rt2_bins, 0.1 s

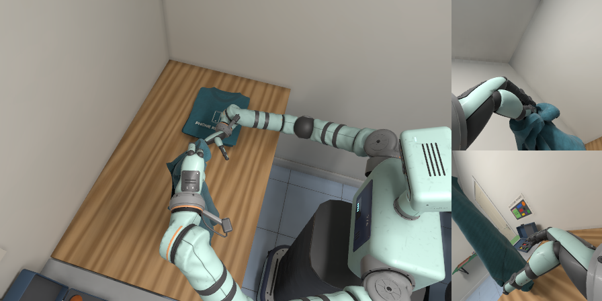R 581 -104 1115, -41 90 -18, 91 42 0, 81, tips 13 -10 103, 18 89 104, 3 90 105. L 550 123 1500, 26 -80 -54, -15 52 -84, 0, tips 13 -32 105, 18 -42 105, 4 -42 106. Base. Camera 412 463 2061, 12 -54 -83, -96 -29 5

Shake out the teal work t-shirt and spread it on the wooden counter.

0 127 127 128 128 128 131 0 128 128 128 128 128 128 128 128 128 126 129 129 129 128 118 255 128 128 128 128 128 128 128 128 128 128 128 128
